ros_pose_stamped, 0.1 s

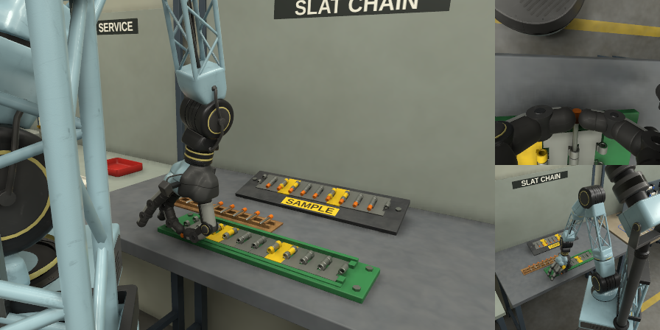R 401 -218 23, 10 19 -98, 68 71 21, 3, tips 0 -14 158, 30 99 175, 0 11 160, -30 94 176. Camera -375 -205 394, 95 -19 -26, -19 -98 2
pose: {position: {x: 0.4013, y: -0.2179, z: 0.0233}, orientation: {x: 0.368, y: 0.924, z: 0.106, w: 0.014}}
gripper: {position: 0.0025}
thumb: {thumb_x: 0.0000, thumb_y: -0.0144, thumb_z: 0.1579}
index: {index_x: 0.0303, index_y: 0.0986, index_z: 0.1753}
middle: {middle_x: 0.0000, middle_y: 0.0114, middle_z: 0.1598}
ring: {ring_x: -0.0303, ring_y: 0.0941, ring_z: 0.1760}

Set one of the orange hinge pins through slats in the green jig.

pose: {position: {x: 0.4083, y: -0.2248, z: 0.0230}, orientation: {x: 0.368, y: 0.924, z: 0.106, w: 0.014}}
gripper: {position: 0.0000}
thumb: {thumb_x: 0.0000, thumb_y: 0.0003, thumb_z: 0.1483}
index: {index_x: 0.0303, index_y: 0.0985, index_z: 0.1753}
middle: {middle_x: 0.0000, middle_y: -0.0113, middle_z: 0.1449}
ring: {ring_x: -0.0303, ring_y: 0.0942, ring_z: 0.1759}
